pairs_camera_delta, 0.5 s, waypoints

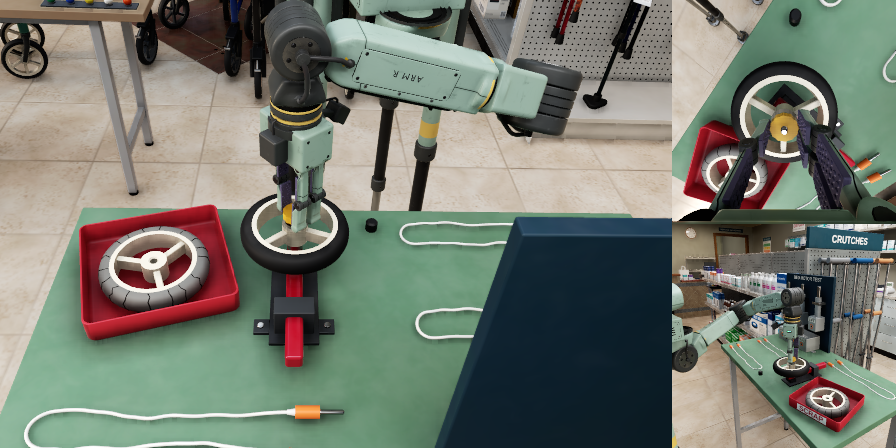R -57 -24 829, -6 73 68, 69 52 -51, 33. Camera 670, 6 -73 -68

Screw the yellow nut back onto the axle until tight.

position x=+0 y=+0 z=+0 rotation rx=-1.1 ry=+13.5 rz=+12.5 grip=-5
